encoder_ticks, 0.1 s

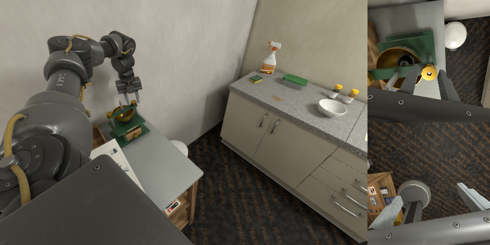R joints 128 42 -126 101 -77 25 143, 516 -366 1166, 0 0 -100, 0 -100 0, 110. L joints 100 67 -116 52 -79 13 140, 451 710 1009, 0 0 -100, 90 -43 0, 38. Torso joints 827. Base. Head 42 44. Camera 111 55 1527, 53 48 -69, 67 -74 0
3504,2531,618,3203,1177,2331,3678,110,3183,2808,734,2640,1146,2194,3643,38,827,0,0,2048,2526,2549

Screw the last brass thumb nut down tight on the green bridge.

3503,2531,618,3202,1177,2331,3678,110,3158,2807,780,2625,1130,2175,3828,21,827,0,0,2048,2526,2549
